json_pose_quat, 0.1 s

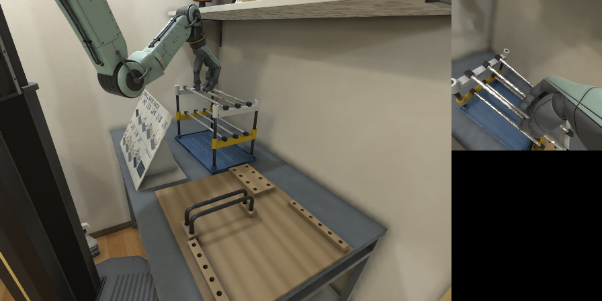R 397 409 312, -19 -9 -98, 84 50 -21, 18, tips 19 38 149, 30 74 150, 8 75 150, -13 48 80. Base. Camera 365 -568 524, 13 88 -46, 99 -12 5
{"arm": {"position": [0.397, 0.409, 0.312], "rotation": [0.062, -0.493, -0.863, 0.087], "gripper": 0.018, "thumb": [0.019, 0.038, 0.149], "index": [0.030, 0.074, 0.150], "middle": [0.008, 0.075, 0.150], "ring": [-0.013, 0.048, 0.080]}, "base": [0.000, 0.000, 0.000]}

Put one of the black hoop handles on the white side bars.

{"arm": {"position": [0.385, 0.396, 0.324], "rotation": [0.072, -0.437, -0.894, 0.064], "gripper": 0.022, "thumb": [0.019, 0.036, 0.149], "index": [0.030, 0.076, 0.150], "middle": [0.008, 0.077, 0.150]}}
